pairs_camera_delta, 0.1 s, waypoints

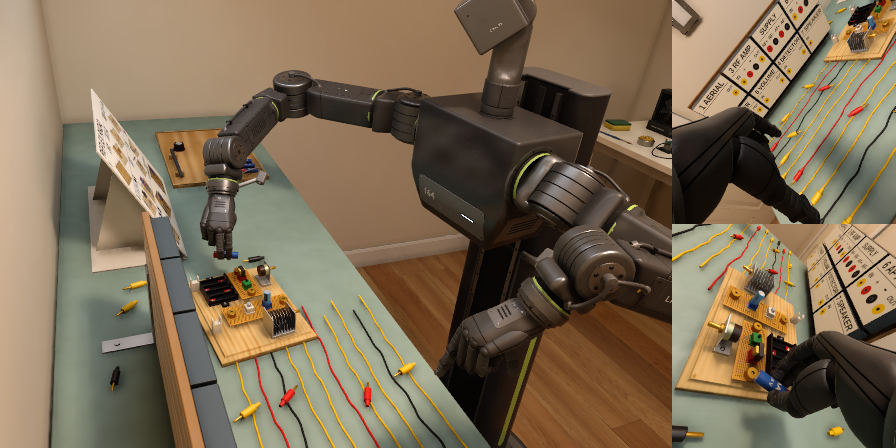R -225 57 1133, -9 87 48, 5 48 -87, 9, tips 13 28 104, 20 50 105, 6 50 104, -9 36 47, -18 35 43. L 182 189 719, -8 87 48, 99 3 11, 60, tips 13 11 103, 13 -88 104, 5 -36 62, -9 -33 56, -18 -33 51. Base. Camera 679, 8 -87 -48

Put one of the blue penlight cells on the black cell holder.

R: position x=+9 y=+42 z=-66 rotation rx=+0.8 ry=-13.3 rz=-6.9 grip=-9 thumb thumb_x=+1 thumb_y=+10 thumb_z=-3 index index_x=-1 index_y=-5 index_z=-2 middle middle_x=+0 middle_y=-6 middle_z=-2 ring ring_x=+1 ring_y=-1 ring_z=+1 little little_x=+1 little_y=-1 little_z=+1 | L: position x=+0 y=-1 z=+1 rotation rx=+0.1 ry=-0.1 rz=+0.2 grip=-1 thumb thumb_x=+1 thumb_y=-1 thumb_z=+0 index index_x=+0 index_y=-1 index_z=+0 middle middle_x=+0 middle_y=+0 middle_z=+1 ring ring_x=+0 ring_y=+0 ring_z=+0 little little_x=+0 little_y=+0 little_z=+0 | base forward=+0 left=+1 turn_left=+0.0
